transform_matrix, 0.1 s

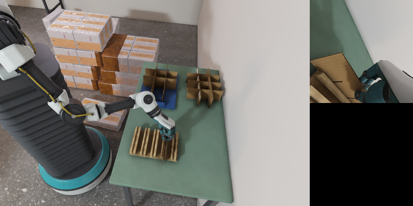R 418 -590 88, -29 -37 -88, 74 -68 4, 0, tips 15 40 124, 24 53 126, 6 53 125, -10 41 64, -21 39 57. Base. Camera 67 -929 917, 40 51 -76, 81 -58 4
matrix: 0.609 0.736 -0.294 0.418 0.636 -0.676 -0.373 -0.590 -0.474 0.040 -0.880 0.088; gripper: 0.000; thumb: 0.015 0.040 0.124; index: 0.024 0.053 0.126; middle: 0.006 0.053 0.125; ring: -0.010 0.041 0.064; little: -0.021 0.039 0.057
base: 0.000 0.000 0.000

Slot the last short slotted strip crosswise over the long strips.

matrix: 0.609 0.736 -0.294 0.418 0.636 -0.675 -0.373 -0.590 -0.474 0.041 -0.880 0.098; thumb: 0.016 0.053 0.120; index: 0.022 0.046 0.123; middle: 0.006 0.046 0.122; ring: -0.010 0.041 0.061; little: -0.020 0.040 0.055
